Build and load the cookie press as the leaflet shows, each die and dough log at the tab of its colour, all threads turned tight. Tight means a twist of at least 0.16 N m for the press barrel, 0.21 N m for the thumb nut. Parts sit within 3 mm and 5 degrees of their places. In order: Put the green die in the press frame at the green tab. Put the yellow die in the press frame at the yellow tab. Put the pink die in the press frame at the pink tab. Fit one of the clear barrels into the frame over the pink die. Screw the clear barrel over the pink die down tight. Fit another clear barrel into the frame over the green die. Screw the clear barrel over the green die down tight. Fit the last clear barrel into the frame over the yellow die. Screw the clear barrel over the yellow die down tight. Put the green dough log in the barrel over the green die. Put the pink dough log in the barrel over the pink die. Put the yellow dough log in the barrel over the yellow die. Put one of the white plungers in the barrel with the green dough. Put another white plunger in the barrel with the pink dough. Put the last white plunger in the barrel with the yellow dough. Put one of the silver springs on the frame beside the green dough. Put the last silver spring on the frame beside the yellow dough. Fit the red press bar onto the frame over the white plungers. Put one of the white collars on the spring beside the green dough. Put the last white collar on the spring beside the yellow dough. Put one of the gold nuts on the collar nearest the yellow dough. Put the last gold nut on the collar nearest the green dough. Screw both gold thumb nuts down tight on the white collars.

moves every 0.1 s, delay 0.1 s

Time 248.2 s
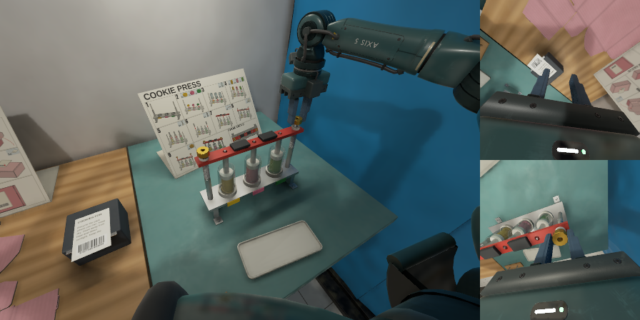C541 R537569373500600502591499542028e590522319 L386556296500600501412500547039e369523226 E481541

R500503500500524500500
R500501500501546500500
R500501500500556500500e500494498
R500501500500558500500
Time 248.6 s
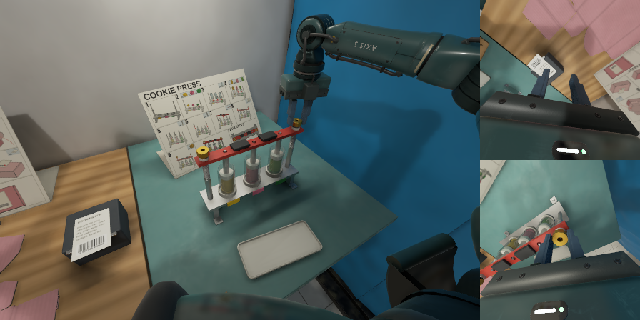C541 R537571373500600501600500508028e590523319 L386556296500600501412500547039e369523226 E481541

R500501499500558500500
R500501499500558500500
R499500499500557500500
R499500499500558500500e499495499
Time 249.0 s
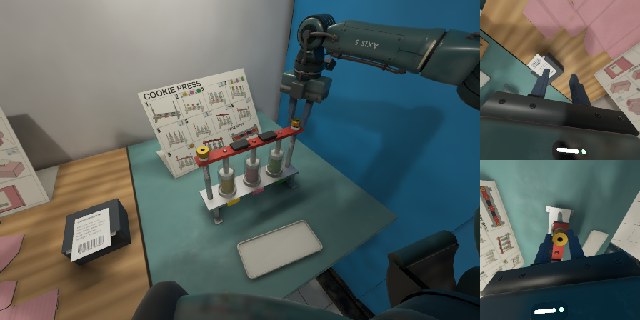C541 R538571373500600501570501429028e590521319 L386556296500600501412500547039e369523226 E481541

R499500499500558500500
R499500499500557500500
R499500499500557500500
R499500499500558500500e499495499
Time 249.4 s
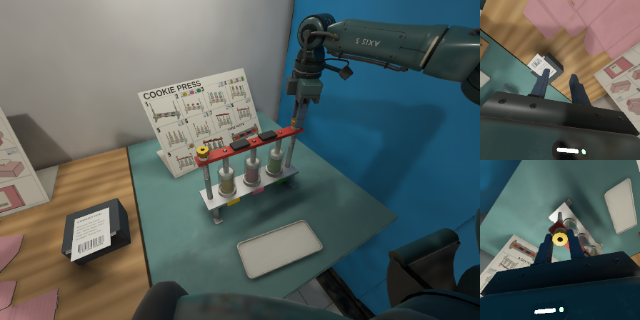C541 R538571373500600501491501400028e590519318 L386555296500600501412500547039e369523226 E481541

R499500500500558500500
R499500500500558500500
R499500500500558500500
R499500500500558500500e498493499
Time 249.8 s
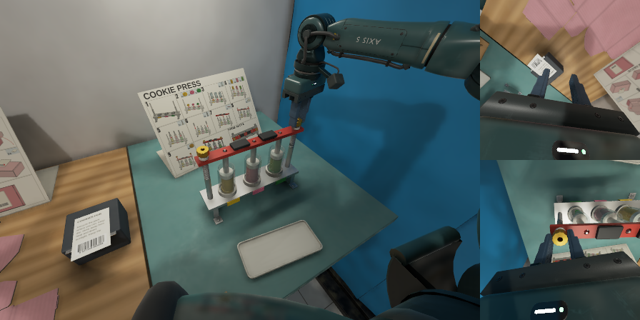C541 R537571373499600501418500443028e590518318 L386555296500600501412500547039e369523226 E481541

R499500500500558500500
R499500500500558500500
R499500500500558500500
R499500500500558500500e498494499
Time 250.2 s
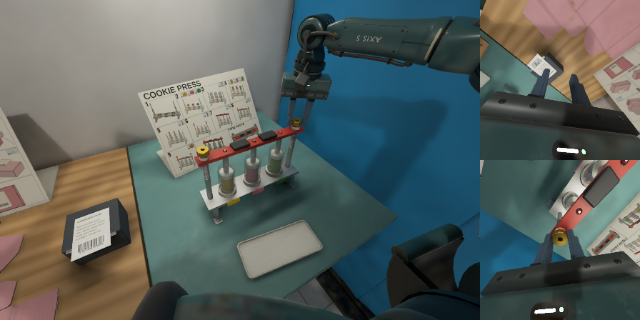C541 R537571373499600501404499526028e589515317 L386555296500600501412500547039e369523226 E481541

R499500500500558500500
R499500501500558500500
R499500501500559500500
R499500500500558500500e497493499
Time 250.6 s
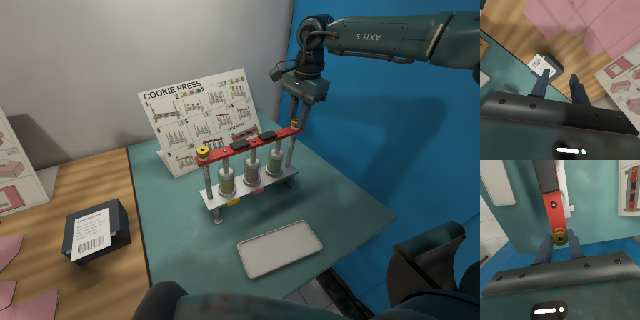C541 R537571373500600501458499591028e589513317 L386555296500600501412500547039e369523226 E481541

R500500500500558500500
R500500500500554500500
R500500500500534500500
hold
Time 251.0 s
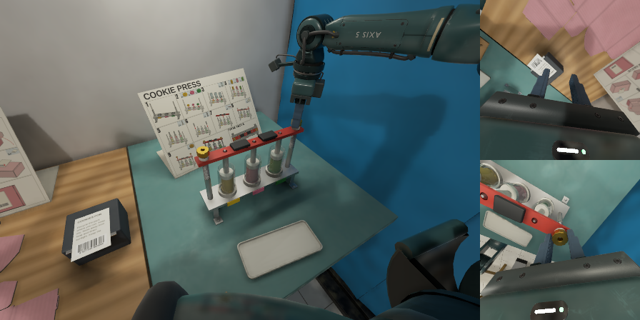C541 R537571373500600501542499591028e588511317 L386556296500600501412500547039e369523226 E481541

R499500500500502500500
hold
hold
L514502506500490500505
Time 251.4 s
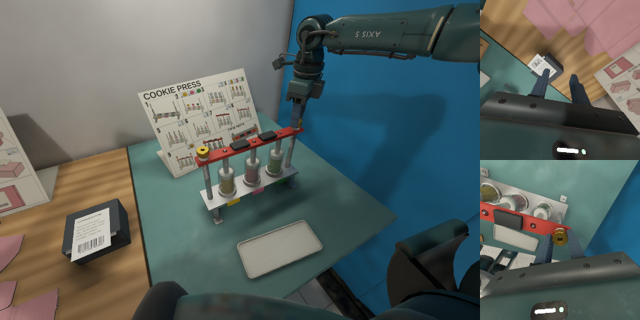C541 R537571373500600501551499586028e587511317 L386556296500600501412500547039e369523226 E481541

L528503513499479500500
L538504518499473500500
L543505520500469500500
L545505520500467500500e513487530
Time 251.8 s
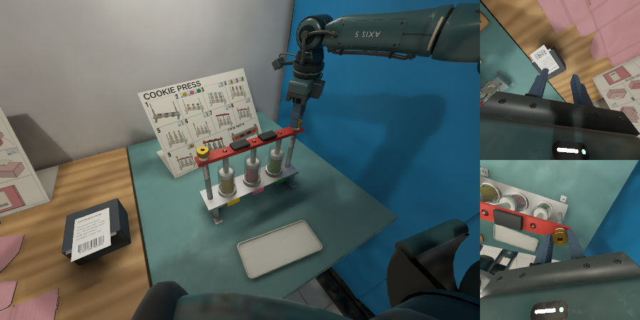C541 R537571373500600501551499586028e587511317 L396557301500600500403500523044e371521233 E481541

L545504520500466500500e516485531
L545504521500466500500e518487532
L545505521500466499500e520489532
L545505521501466500500
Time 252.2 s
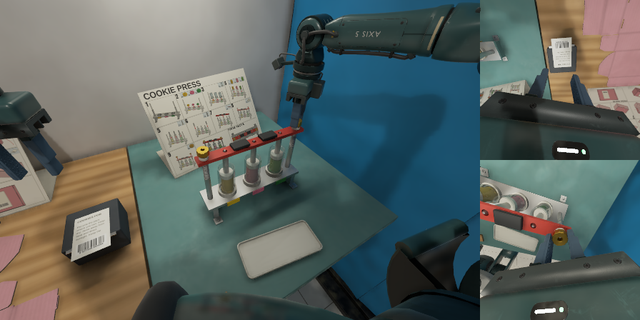C541 R537571373500600501551499586028e587511317 L416559310500600500404500473044e377515247 E481541

L544505521501466500500
L544505520500466500500
L545505520500466500500
L545505521501466500500
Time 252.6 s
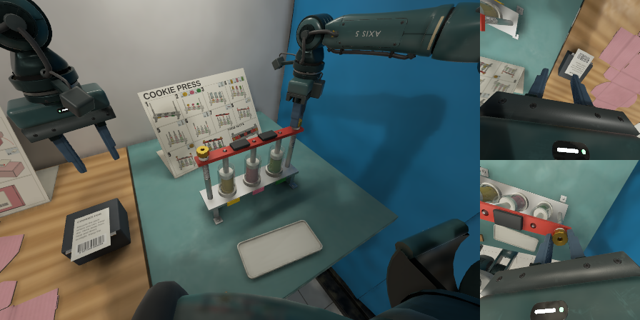C541 R537571373500600501551499586028e587511317 L436561319500600500429500429044e388510262 E481541

L544505521501466500500
L544505521500466500500e538492525
L545505521500466499500e541493523
L544504521501467500500
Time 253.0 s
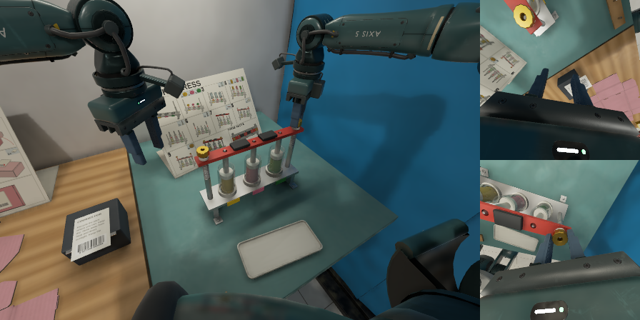C541 R537571373500600501551499586028e587511317 L456563329500600500473500404044e404507274 E481541

L543504520501468500500
L536503516501473500500
L527503512501479500500
L514503507500489499500
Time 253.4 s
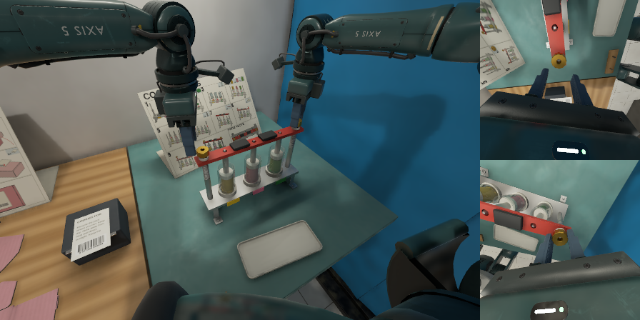C541 R537571373500600501551499586028e587511317 L474565337500600500519500402044e423506283 E481541

L504503502500497499500
L499502500
L499501500
hold
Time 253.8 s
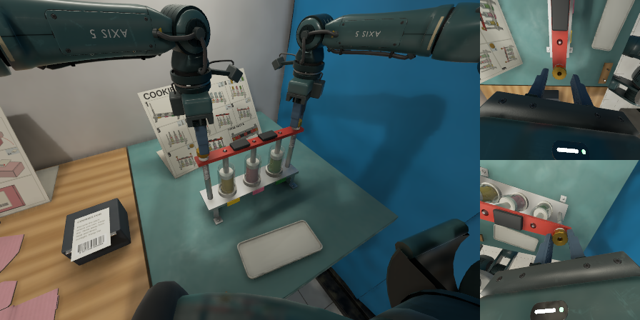C541 R537571373500600501551499586028e587511317 L478566339501600500529500404044e426507284 E481541

hold
R500500500500500500511
hold
hold
R500500500
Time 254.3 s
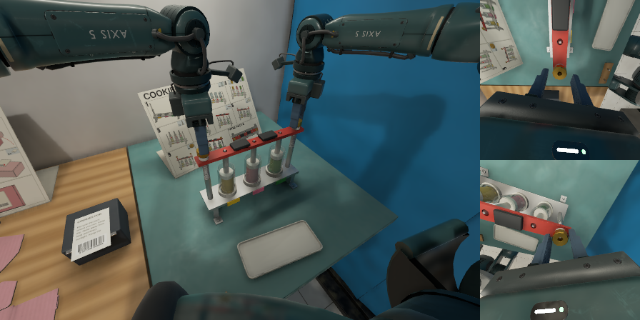C541 R537571373500600501551499586039e587511317 L478566339501600500529500404044e426507284 E481541

R500500500500487500500 L500503500
R500500500500463500500e501501500 L499508500
R501500499499447500500 L499511500
R501500500500443500500 L499512500
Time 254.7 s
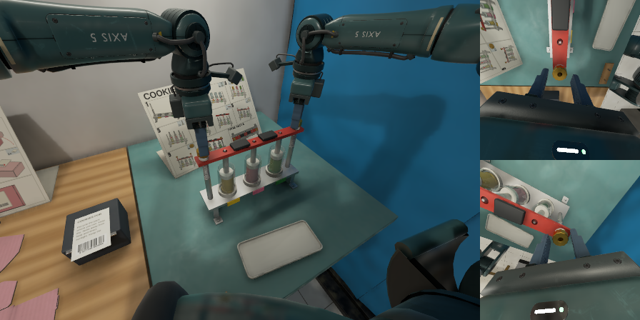C541 R537571373500600501527499596039e588511317 L478568339501600500529500404044e426508284 E481541

R501500500500442501500 L500510500
R500500500500442500500
R500500500500441500500e500503501
R500501500500441500500
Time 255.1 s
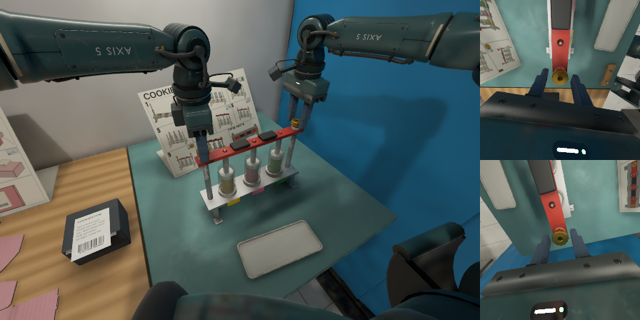C541 R537571373499600501444499583039e589514317 L477571339501600500529500404044e426509285 E481541

R500500500500442500500
R500500500500441500500
R500500500500441500500
R500500500500442500500e501502500
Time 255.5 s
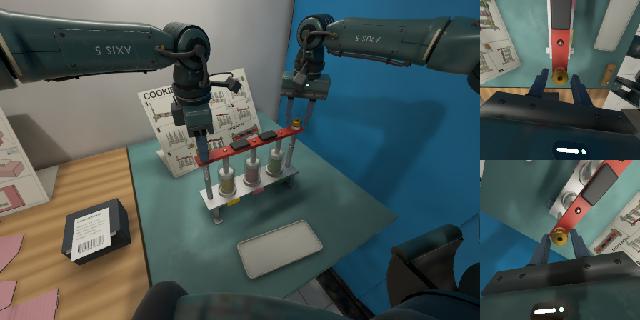C541 R537571373500600501400500509039e589516318 L477571339501600500529500404044e426509285 E481541

R500500500500442500500
R499500500500442500500
R500500500500441500500
R500500500500442501500e502503500
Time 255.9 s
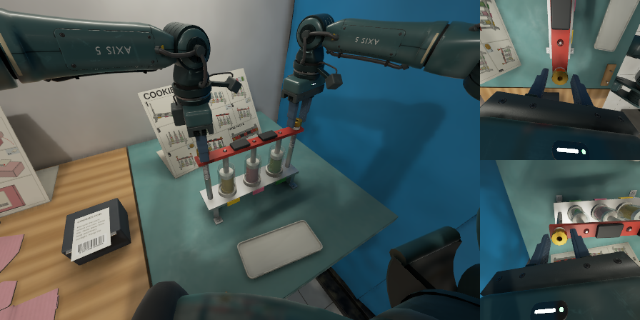C541 R537571373500600501430501428039e590518318 L478571339501600500529500404044e426509285 E481541

R500500500500442501500
R500500500500442500500
R500500500500441500500
R501500500500441500500e500500500
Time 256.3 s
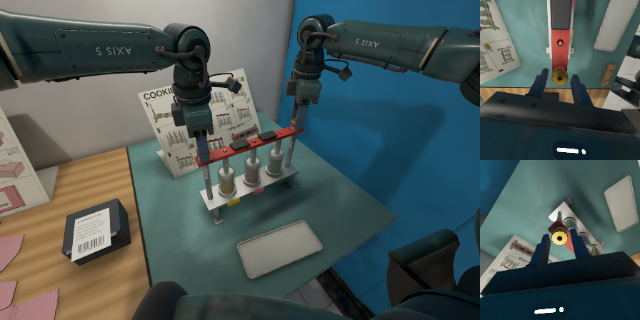C541 R537571373499600501511501401039e590520319 L478571339501600500529500404044e426509285 E481541

R501500500500442500500
R499499500500442500500
R500500500500441500500
R500500500500442500500
